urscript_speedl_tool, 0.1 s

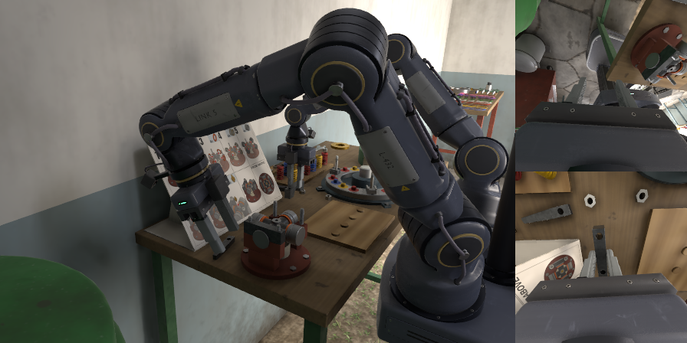R 121 455 1173, -1 100 0, 86 0 -52, 20. L -57 350 639, 40 92 3, 34 -17 93, 54. Base. Camera 1375, 0 34 94, 100 -1 0

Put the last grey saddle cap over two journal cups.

speedl(in_tool([-0.184, 0.050, -0.142, 0.03, -0.01, -1.03]), a=5) # right
rq_move(255) # right
speedl(in_tool([0.000, 0.000, 0.000, 0.00, 0.00, 0.00]), a=5) # left
rq_move(129) # left
set_base([0.000, 0.000, 0.00])
